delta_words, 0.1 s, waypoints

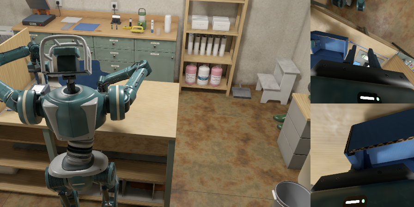R -320 1072 1588, -3 97 26, -99 0 -13, 9. L -633 806 1407, 1 100 0, -99 1 -12, 35. Base. Camera 1156, 2 56 83, 100 -3 0

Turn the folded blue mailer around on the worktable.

R right 0 tipaway 0 close 9 L right 0 tipaway 0 open 1 B509510469
